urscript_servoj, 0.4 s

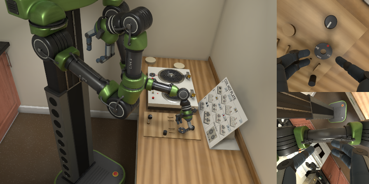R joints -1 61 119 -1 112 1, 303 -215 1597, -47 -1 -88, 88 0 -47, 40, tips 0 -29 145, 12 28 146, -12 28 146. L joints 16 9 76 31 -61 124, 556 308 911, -3 1 -100, 86 -50 -3, 56, tips 0 37 135, 12 -36 136, -12 -36 136. Torso joints 825. Base. Camera 830 -824 2049, -38 69 -62, 85 52 6
servoj([-0.0210, 1.0708, 2.0717, -0.0136, 1.9581, 0.0106]) # right
rq_move(174) # right
set_thumb([0.000, -0.029, 0.145]) # right
set_index([0.012, 0.028, 0.146]) # right
set_middle([-0.012, 0.028, 0.146]) # right
servoj([0.2810, 0.1585, 1.3331, 0.5443, -1.0604, 2.1677]) # left
rq_move(141) # left
set_thumb([0.000, 0.037, 0.135]) # left
set_index([0.012, -0.036, 0.136]) # left
set_middle([-0.012, -0.036, 0.136]) # left
set_torso([0.825])
set_base([0.000, 0.000, 0.0000])

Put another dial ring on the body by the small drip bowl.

servoj([0.2824, 0.1779, 1.2240, 0.5742, -0.9791, 2.1063]) # left
rq_move(142) # left
set_base([0.000, 0.000, 0.0003])
